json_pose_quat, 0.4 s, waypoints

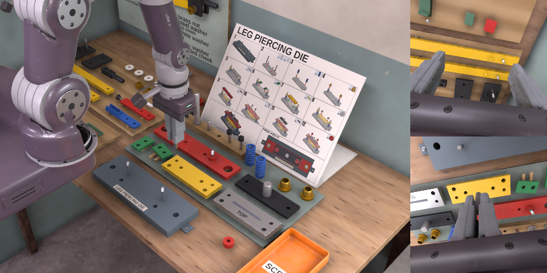R 357 -167 163, 0 0 -100, 0 100 0, 9. L 398 504 163, 0 0 -100, 0 100 0, 94. Base. Camera -303 -929 934, 56 56 -61, 71 -71 0
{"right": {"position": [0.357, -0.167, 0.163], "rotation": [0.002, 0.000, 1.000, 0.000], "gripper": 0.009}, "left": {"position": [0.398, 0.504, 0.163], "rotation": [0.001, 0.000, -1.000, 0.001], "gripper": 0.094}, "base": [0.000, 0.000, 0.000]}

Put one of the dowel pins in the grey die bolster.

{"right": {"position": [0.278, -0.188, 0.123], "rotation": [-0.001, 0.000, 1.000, -0.001], "gripper": 0.000}, "left": {"rotation": [0.001, 0.000, -1.000, 0.000]}, "base": [0.000, 0.000, 0.001]}
